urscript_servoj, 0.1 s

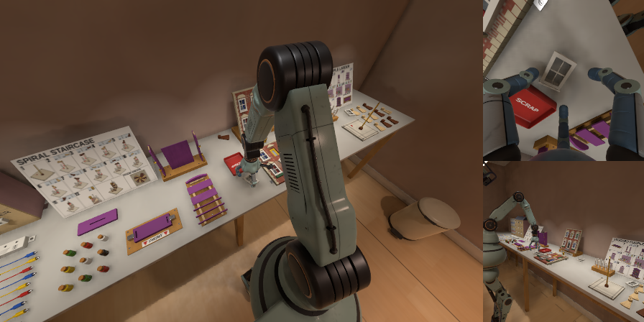R joints 11 34 120 2 21 -120, 413 -85 58, 1 0 -100, -29 96 0, 86, tips 0 -51 146, 44 26 147, -44 25 147. Torso joints 318. Base. Camera 35 173 745, 55 -31 -78, -49 -87 0
servoj([0.1978, 0.5986, 2.0870, 0.0381, 0.3743, -2.0941])
rq_move(101)
set_thumb([0.000, -0.051, 0.146])
set_index([0.044, 0.026, 0.147])
set_middle([-0.044, 0.025, 0.147])
set_torso([0.318])
set_base([0.000, 0.000, 0.0000])

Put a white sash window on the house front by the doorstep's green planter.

servoj([0.1996, 0.6079, 2.0841, 0.0418, 0.3690, -2.0989])
rq_move(100)
set_thumb([0.000, -0.052, 0.146])
set_index([0.045, 0.026, 0.146])
